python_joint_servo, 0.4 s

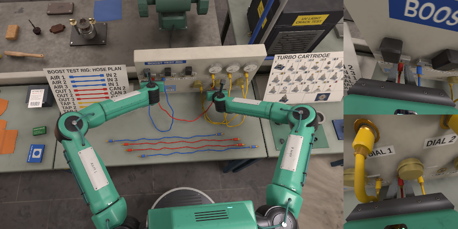R joints 92 32 -125 90 -152 45 -80, 767 -205 84, 76 -1 -65, -1 -100 0, 19. L joints 106 26 -124 92 -132 48 -89, 777 133 209, 74 -2 -67, -3 -100 0, 19. Torso joints 744. Base. Camera 152 86 1270, 37 -3 -93, -8 -100 0
right.servo_j([1.609, 0.563, -2.177, 1.571, -2.654, 0.792, -1.389])
right.gripper.move(0.019)
left.servo_j([1.842, 0.457, -2.161, 1.610, -2.310, 0.845, -1.559])
left.gripper.move(0.019)
torso.move(0.744)
base.move(0.000, 0.000, 0.000)

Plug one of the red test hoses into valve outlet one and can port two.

right.servo_j([1.711, 0.635, -2.199, 1.772, -2.635, 0.890, -1.369])
right.gripper.move(0.021)
left.servo_j([1.937, 0.522, -2.177, 1.784, -2.305, 0.912, -1.510])
left.gripper.move(0.021)
torso.move(0.741)
